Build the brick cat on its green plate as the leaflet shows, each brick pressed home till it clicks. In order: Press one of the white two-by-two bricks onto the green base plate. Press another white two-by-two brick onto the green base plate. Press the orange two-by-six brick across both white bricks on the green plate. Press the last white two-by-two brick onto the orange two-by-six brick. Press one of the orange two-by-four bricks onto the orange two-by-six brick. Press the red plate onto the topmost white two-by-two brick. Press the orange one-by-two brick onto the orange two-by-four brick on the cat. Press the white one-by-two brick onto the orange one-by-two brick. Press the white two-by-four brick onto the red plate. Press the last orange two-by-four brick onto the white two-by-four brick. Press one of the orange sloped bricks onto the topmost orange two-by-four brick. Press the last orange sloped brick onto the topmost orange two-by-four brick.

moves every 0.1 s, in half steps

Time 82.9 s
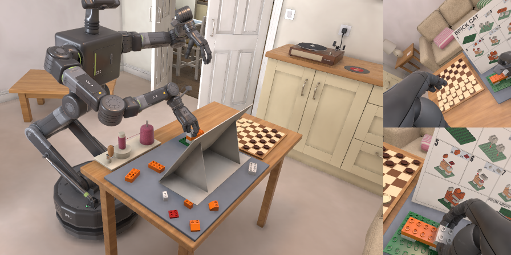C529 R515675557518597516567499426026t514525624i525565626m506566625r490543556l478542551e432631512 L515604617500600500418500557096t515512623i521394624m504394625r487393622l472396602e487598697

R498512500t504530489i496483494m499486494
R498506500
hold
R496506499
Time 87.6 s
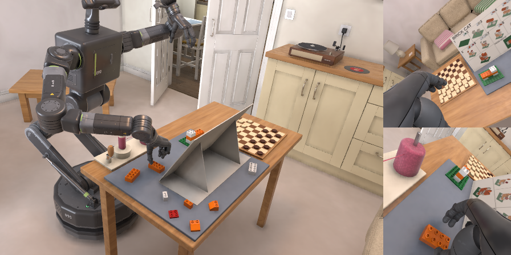C529 R478677502500600500557500582047t515516624i523577625m506577625r490540566l478539559e391622478 L494587624500600500418500557096t515512623i521394624m504394625r487393622l472396602e483585702

R502514500
R502532500
R502542502
R500538502
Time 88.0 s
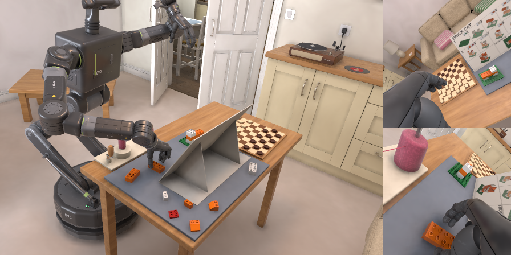C529 R479684502500600500557500582047t515516624i523577625m506577625r490540566l478539559e392625479 L494587624500600500418500557096t515512623i521394624m504394625r487393622l472396602e483585702

R500522502
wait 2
R498498500
hold
Rt500505500i500496500m500495500
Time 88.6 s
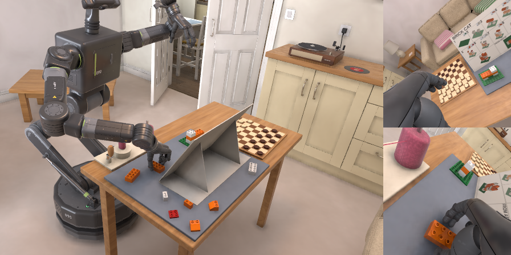C529 R479686503500600500557500582046t515516624i523577625m506577625r490540566l478539559e392626480 L494587624500600500418500557096t515512623i521394624m504394625r487393622l472396602e483585702

hold
Rt500505500i500496500m500495500
Rt500504500i500496500m500495500
Rt500504500i500496500m500495500
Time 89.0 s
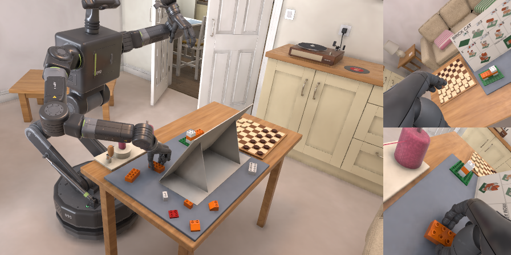C529 R479686503500600500557500582034t515522624i523572625m506570625r490540566l478539559e392626480 L494587624500600500418500557096t515512623i521394624m504394625r487393622l472396602e483585702

Rt500504500i500496500m500495500
Rt500504500i500496500m500495500
Rt500499500i500496501m500499500
Rt500499500
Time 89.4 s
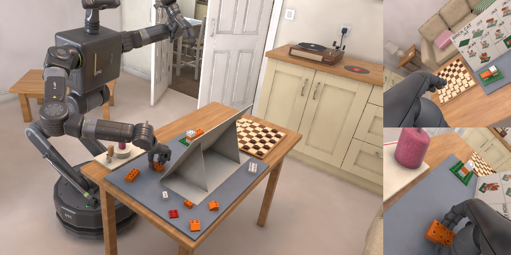C529 R479686503500600500557500582030t515522625i523567626m506567626r490540566l478539559e392626480 L494587624500600500418500557096t515512623i521394624m504394625r487393622l472396602e483585702

Rt500503499i501500500m500498499
Rt500509499i500499499m500495499r500500499l501500499
Rt501513497i500497498m500494498r500500497l501500497
R499484504500504498500t501513497i499495498m500493497
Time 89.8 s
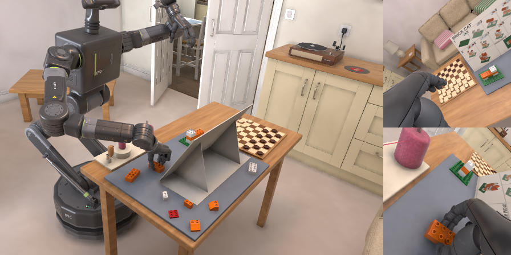C529 R479686503500600500558500582028t515525624i524567625m507567626r490540564l479539557e392626480 L494587624500600500418500557096t515512623i521394624m504394625r487393622l472396602e483585702

R503460508500510498500t501513497r500500497e493478491
R510442513498520500500m499492498r500500497l501501497
R515440520500532500500m499493498
R519448527500540500500r500500497
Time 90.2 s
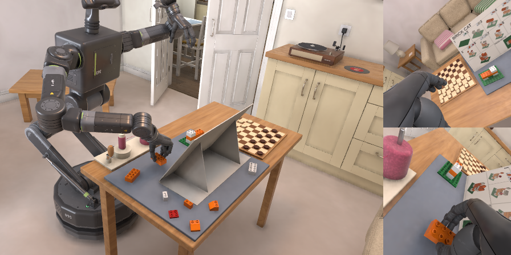C529 R481676505500600500570500572028t516525624i523567625m506566626r490540561l479540554e390622478 L494587624500600500418500557096t515512623i521394624m504394625r487393622l472396602e483585702

R520454529500542500500r500500497l500500498
R522460533500542500500
R524464533500544498500r500501497l500501498
R527468542500544498500
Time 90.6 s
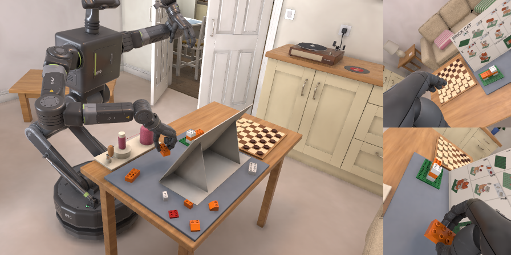C529 R485669511500600499585500552028t516525624i523567625m506566626r490540558l479540552e391618477 L494587624500600500418500557096t515512623i521394624m504394625r487393622l472396602e483585702

R532468549500544498500
R539470558502542500500
R544472562502542500500t500512497r499501499l500501499
R549476571500544500500e575496530
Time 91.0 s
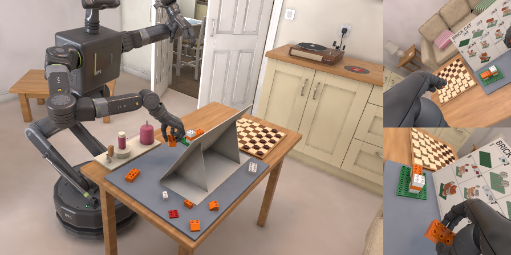C529 R493664521500600500597500526028t516525624i523567625m506566626r490541557l479541551e399618479 L494587624500600500418500557096t515512623i521394624m504394625r487393622l472396602e483585702

R552476579500544500500e588496540
R557478586500544500500r500501499e596498553
R561480591500544500500
R564480595500544498500
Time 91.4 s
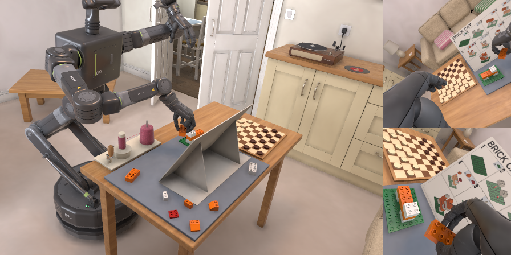C529 R506660540500600500600500492028t515525624i523567625m506566626r490542556l478542551e417617489 L494587624500600500418500557096t515512623i521394624m504394625r487393622l472396602e483585702

R562482595500542498500
R560486593500542500500
R557490588500544500500e587490608
R548500577500544500500e571490604
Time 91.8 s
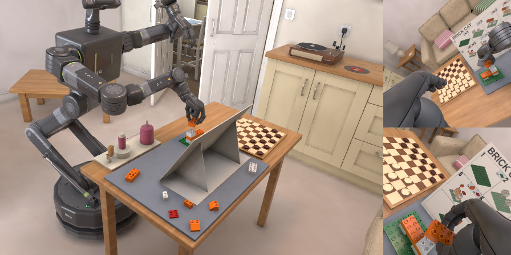C529 R518658558500600500593500464028t515525624i523567625m506566626r490542556l478542551e436617508 L494587625500600500418500557096t515512623i521394624m504394625r487393622l472396602e483585702

R538512562500542498500
R523526541500542498500
R511536524500542498500
R505536511500538500500e520502549
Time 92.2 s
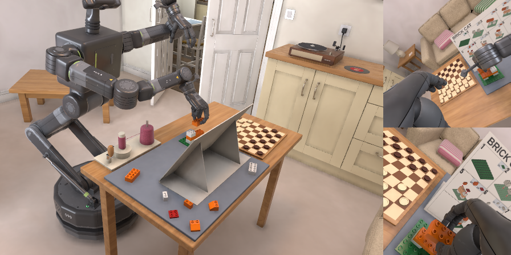C529 R523663566500600500579500439028t515525624i523567625m506566626r490542556l478542551e444618525 L494588625500600500418500557096t515512623i521394624m504394625r487393622l472396602e483585701

R500530502500528500500e514494532
R500516500498518498500e510490519
hold
hold
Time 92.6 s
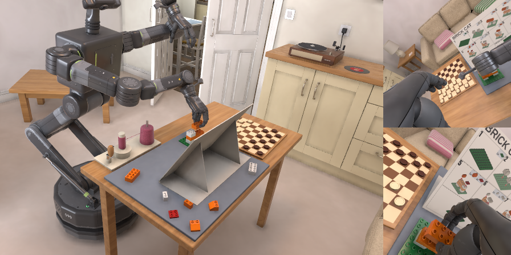C529 R523667566501600499572499431028t515525624i523567625m506566626r490542556l478542551e446617529 L494588625500600500418500557096t515512623i521394624m504394625r487393622l472396602e483585701

hold
hold
R498502498502496502500t500515497i499494499m500491497
R498508498502492502500t501524493i499489497m500487494r500500501l500500501
R498518498t502530490i499486496m499484493
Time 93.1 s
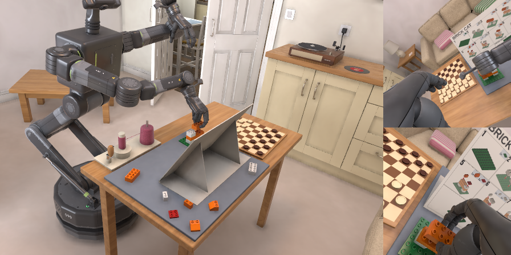C529 R523668566500600500574500433027t515525624i523567625m507566625r490542556l478542551e446617529 L494587625500600500418500557096t515512623i521394624m504394625r487393622l472396602e483585701

R496522499m499484493r500501500
R496520497
R496516497i498487496l500500499
R496514497
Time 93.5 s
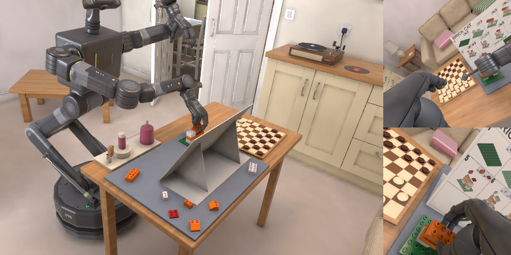C529 R523672566500600500575500433026t515525624i524566625m506566625r490543556l478542551e445620529 L494587625500600500418500557096t515512623i521394624m504394625r487393622l472396602e483585701

R496512499
R496506499
hold
hold
R498504498t502531489i498486496m499483493
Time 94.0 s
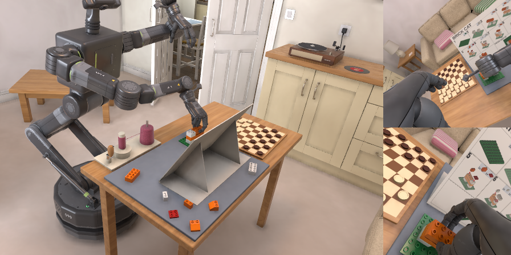C529 R523674566500600500575500433026t515525624i523566625m506566625r490543556l478542551e445621529 L494587625500600500418500557096t515512623i521394624m504394625r487393622l472396602e483585701

R498512498t503532488i498485496
R498516500t503533488
R498522498
R498528498
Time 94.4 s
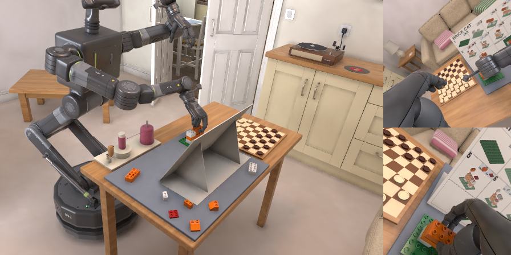C529 R523674566501600500575500433026t515525624i523566625m506566625r490543556l478542551e445621529 L494587625500600500418500557096t515512623i521394624m504394625r487393622l472396602e483585701

R496530497
R496528497
hold
R496514497
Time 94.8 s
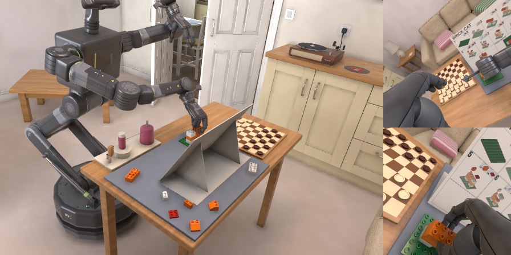C529 R523675566501600500575499433026t515525624i523566625m506565625r490543556l478542551e444622529 L494587625500600500418500557096t515512623i521394624m504394625r487393622l472396602e483585701

R496506497
R496504497
hold
hold
hold
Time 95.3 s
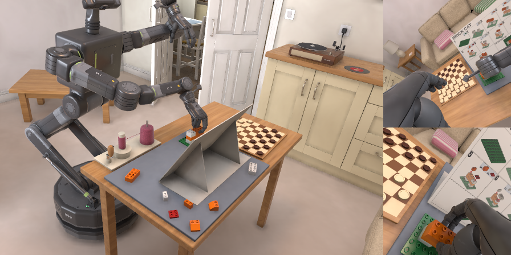C529 R523675566500600500575500433026t515525624i523566625m506565625r490543556l478542551e445622529 L494588625500600500418500557096t515512623i521394624m504394625r487393622l472396602e483585701

hold
R498504500t502518495i500493498m500491497
R498500500t499500500i500499500m500499500
Rt500499500i500501500m500501500
R496498499t500499500i499502500m500502500
Rt500499500i500502500m500502500
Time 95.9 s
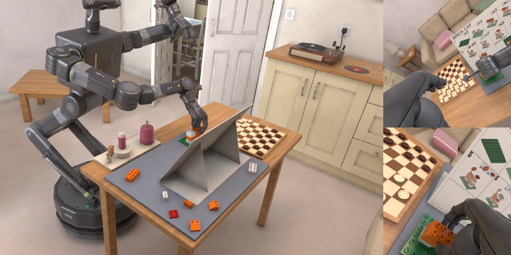C529 R523675566500600500575500433031t515523625i523568625m506568625r490543556l478542551e445622529 L494588625500600500418500557096t515512623i521394624m504394625r487393622l472396602e483585701

R496494499t500498500i500503500m500503500
R498488500t500492500i500508500m500508500r500498503l501499503
R498478498t500493500i501509500m500509500r500499503l500499503
R498460498t500496500i501506500r500498506l501498506e504476497
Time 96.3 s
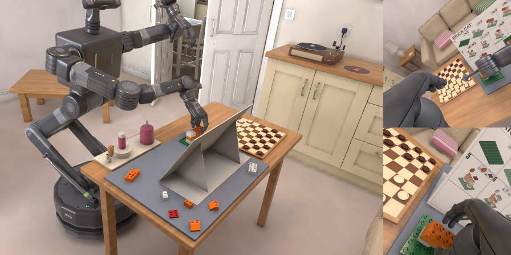C529 R523673566500600500575500433045t515516625i523576625m506576625r490542559l478541553e445621529 L494587625500600500418500557096t515512623i521394624m504394625r487393622l472396602e483585701

R498444498m500503500l500499503e507468495
R498456500r500500504
R498480500r500500502l500500502
Rr500500502
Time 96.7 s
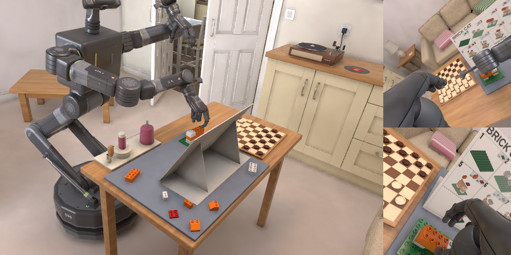C529 R523666565500600500575500433046t515516625i524577625m506577625r490541564l478540557e445617528 L494587625500600500418500557096t515512623i521394624m504394625r487393622l472396602e483585701

R498498500r500500502
Rr500500502l501500502
Ri500502500m500499500
Rt500493501i498509502m499491497
Rt500483501i495519501m499474480
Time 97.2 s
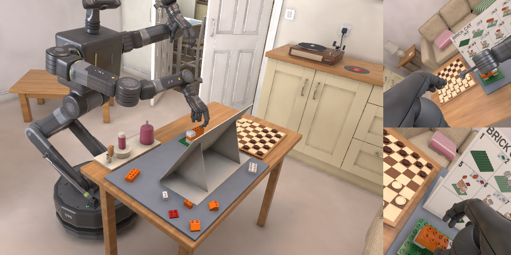C529 R523666566500600500575500433050t515513625i523583627m506572623r490541566l479540559e445617528 L494587625500600500418500557096t515512623i521394624m504394625r487393622l472396602e483585701

Rt500476499i494520499m500468460r500499500
Rt501478497i494518497m501479460
Ri496511497m501492471
Rm501498489
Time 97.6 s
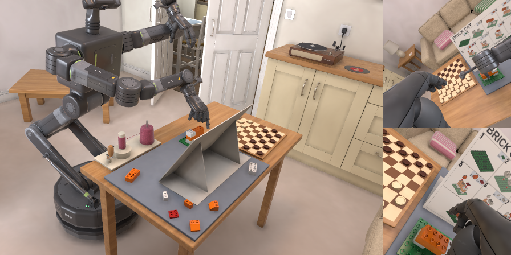C529 R523666566500600500575500433071t515489623i516604624m506544579r490540566l479540559e445617528 L494587625500600500418500557096t515512623i521394624m504394625r487393622l472396602e483585701

Rm500499494
Rm500500496
R498496498t499509501i499497500m500500497
R497492496t499515501i499492500
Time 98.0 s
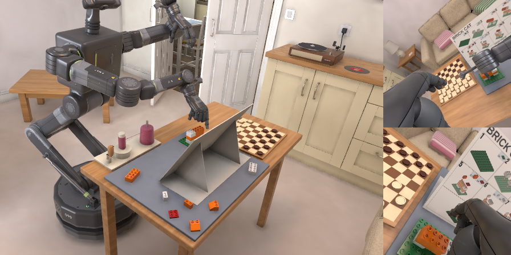C529 R523666565500600500575500433064t515492624i515598626m506544574r490540566l479540559e445617528 L494587625500600500418500557096t515512623i521394624m504394625r487393622l472396602e483585701

R490486485500496500500t500515500i500490500
R472480454500488500500t500513494i500493499
R454478419500480500500t501513486i500492491
R441488395502476498500t501511484i500489484e435496379
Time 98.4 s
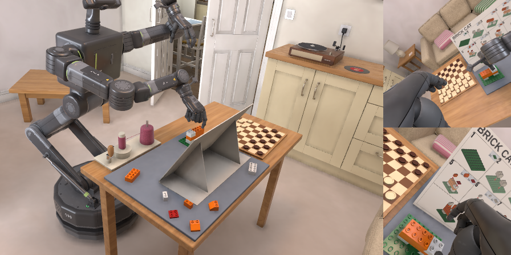C529 R517663555500600500580500440038t516511615i515585622m506543574r490540566l479540559e441616517 L494588625500600500418500557096t515512623i521394624m504394625r487393622l472396602e483585701

R438500391502476500500t501509488i501489483e423496383
R438506391500476500500i501493489e415498392
R439506393500474500500t500503498i501497496e408500403
R438510391500474500500t500503499i500500499e401500410
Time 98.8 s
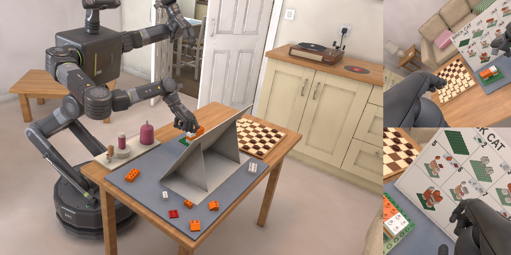C529 R505664534500600500589500455027t516518607i516576607m506543574r490540566l479540559e425616495 L494587625500600500418500557096t515512623i521394624m504394625r487393622l472396602e483585702

R438510389500476500500t500501500i500499500e396496420
R438510391500476500500e394494430
R440508389500476500500t500499500e393490440
R440510391502478500500e396488450
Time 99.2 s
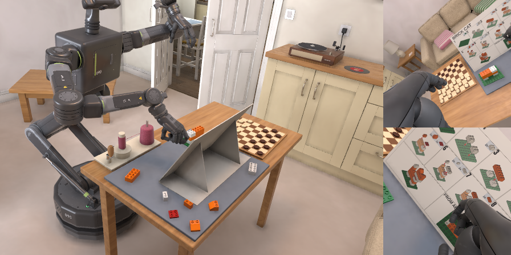C529 R494666512500600500595500470026t516519606i516575607m506543574r490540566l479540559e404615481 L494587624500600500418500557096t515512623i521394624m504394625r487393622l472396602e483585702

R440510391502480500500
R437510393500480500500
R438508391500480500500
R438508391500482500500
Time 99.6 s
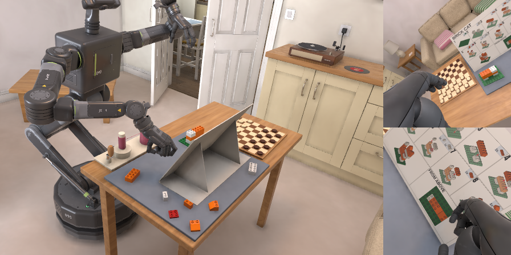C529 R483668494500600500598500482026t516518606i516575607m506543574r490540566l479540559e384612474 L494587624500600500418500557096t515512623i521394624m504394625r487393622l472396602e483585702

R439510393500486500500
R439510395500488500500
R437508393500488500500e440484496
R437508393500484500500e452484498
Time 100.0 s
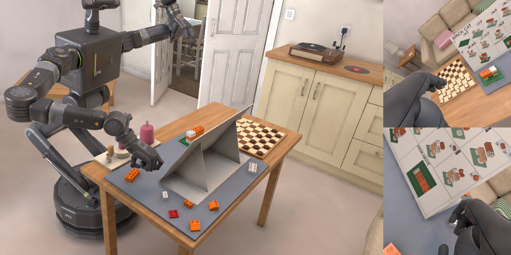C529 R470671470500600501600500492026t516518606i516575607m506543574r490540566l479540559e370610472 L494587624500600500418500557096t515512623i521394624m504394625r487393622l472396602e483585702

R437508393498478500500
R437510395498470500500
R439506399500468500500
R452504419500470500500
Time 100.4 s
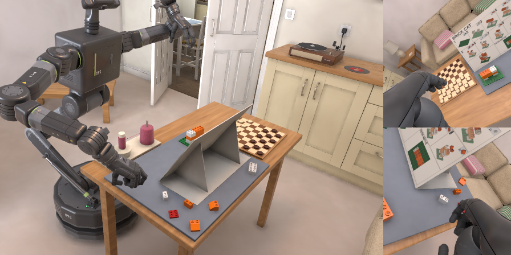C529 R458673449500600501599500510026t516518606i516575607m506543574r490540566l479540559e364609472 L494587624500600500418500557096t515512623i521394624m504394625r487393622l472396602e483585702

R469502445500478500500
R483500474498486500500
hold
hold
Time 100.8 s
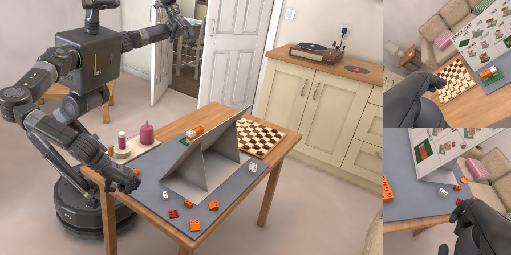C529 R455673444500600501598500518026t516518606i516575607m506543574r490540566l479540559e365611473 L494587624500600500418500557096t515512623i521394624m504394625r487393622l472396602e483585702

hold
R500498502
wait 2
R499498504
hold
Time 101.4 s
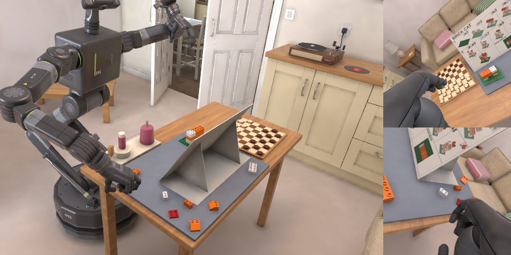C529 R455673444500600500598500518026t516518606i516575607m506543574r490540566l479540559e365611473 L494587624500600500418500557096t515512623i521394624m504394625r487393622l472396602e483585702

R500498502
hold
R500498502
hold
B504501501
B515503502
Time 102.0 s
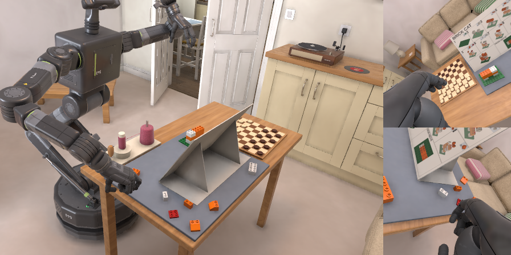C529 R456673444500600500598500518026t516518606i516575607m506543574r490540566l479540559e366611473 L494587624500600500418500557096t515512623i521394624m504394625r487393622l472396602e483585702

B529505504
B543508507
B551510509
B555511509
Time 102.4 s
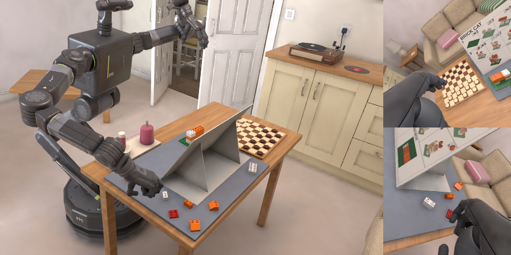C529 R478674441500600500598500521026t516518606i516575607m506543574r490540566l479540559e384611468 L513588622500600500417500555096t515512623i521394624m504394625r487393622l472396602e497586699

B552510508
B547509507
B536507505
B521504503
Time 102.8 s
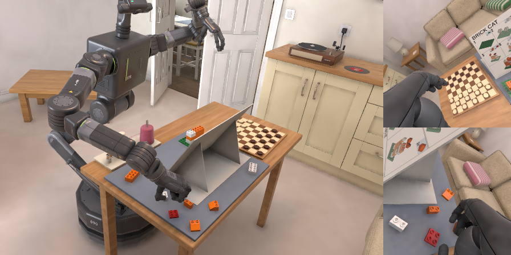C529 R499674438500600500598500522026t516518606i516575607m506543574r490540566l479540559e406611464 L531588620500600500416500554096t515512623i521394624m504394625r487393622l472396602e514585697

hold
hold
hold
hold
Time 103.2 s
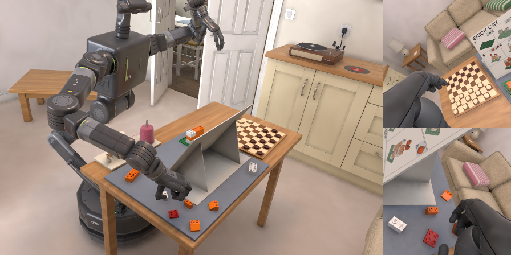C529 R498673439500600500598500522026t516518606i516575607m506543574r490540566l479540559e407611463 L529587620501600500416501554096t515512623i521394624m504394625r487393622l472396602e516585697

hold
hold
hold
hold
